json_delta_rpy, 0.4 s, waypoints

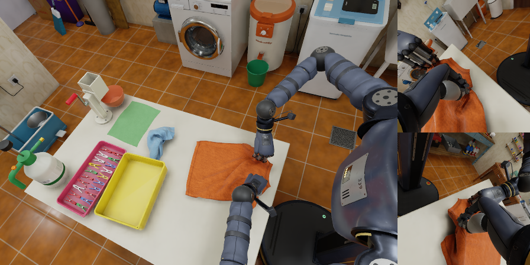R 365 -139 957, 10 0 -99, -40 92 -4, 0, tips 14 41 125, 22 48 125, 6 52 126, -13 47 122, -28 49 110. L 350 3 902, 0 0 -100, 28 96 0, 0, tips 15 -41 125, 21 -54 127, 3 -49 125, -12 -47 121, -28 -49 109. Base. Camera 357 332 1879, 29 -45 -84, -92 -36 -12

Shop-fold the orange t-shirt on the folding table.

{"right": {"position": {"x": -13.0, "y": 24.6, "z": -24.1}, "rotation": {"roll": 0.2, "pitch": 2.7, "yaw": -1.8}, "grip": 0.01, "thumb": {"thumb_x": 6.1, "thumb_y": 35.4, "thumb_z": -19.2}, "index": {"index_x": -4.5, "index_y": -19.8, "index_z": -9.6}, "middle": {"middle_x": -0.7, "middle_y": -12.9, "middle_z": -6.7}, "ring": {"ring_x": 0.0, "ring_y": 0.7, "ring_z": -0.2}, "little": {"little_x": 0.0, "little_y": 0.7, "little_z": 0.0}}, "left": {"position": {"x": -7.6, "y": 21.1, "z": -1.2}, "rotation": {"roll": 0.3, "pitch": 0.2, "yaw": 0.9}, "thumb": {"thumb_x": 4.6, "thumb_y": -37.4, "thumb_z": -20.4}, "index": {"index_x": -1.3, "index_y": 23.8, "index_z": -11.1}, "middle": {"middle_x": 1.7, "middle_y": 8.5, "middle_z": -4.5}, "ring": {"ring_x": 0.0, "ring_y": -0.2, "ring_z": 0.4}, "little": {"little_x": 0.1, "little_y": -0.7, "little_z": 0.0}}}
